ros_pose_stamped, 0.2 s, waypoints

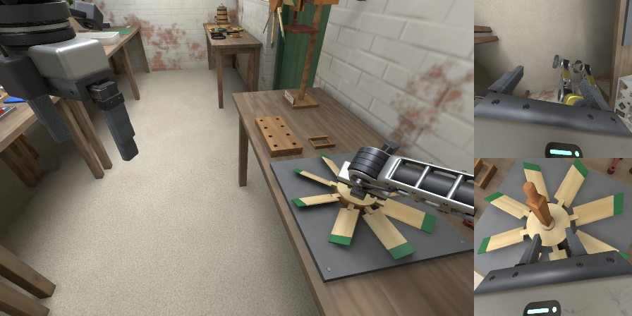R 617 -163 99, 55 -25 -79, -35 -94 6, 48. L 278 294 376, 0 0 -100, 0 -100 0, 110. Base. Camera 121 29 539, 73 26 -63, 34 -94 0
right_pose: {position: {x: 0.6169, y: -0.1628, z: 0.0986}, orientation: {x: 0.934, y: -0.159, z: 0.310, w: 0.083}}
right_gripper: {position: 0.0481}
left_pose: {position: {x: 0.2781, y: 0.2936, z: 0.3758}, orientation: {x: 1.000, y: 0.000, z: 0.000, w: 0.000}}
left_gripper: {position: 0.1100}
base: {forward: 0.0000, left: 0.0000, turn_left: 0.000}

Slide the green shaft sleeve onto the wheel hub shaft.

right_pose: {position: {x: 0.5893, y: -0.1766, z: 0.0985}, orientation: {x: 0.966, y: -0.036, z: 0.249, w: 0.059}}
right_gripper: {position: 0.0564}
left_pose: {position: {x: 0.2779, y: 0.2933, z: 0.3760}, orientation: {x: 1.000, y: 0.000, z: 0.000, w: 0.000}}
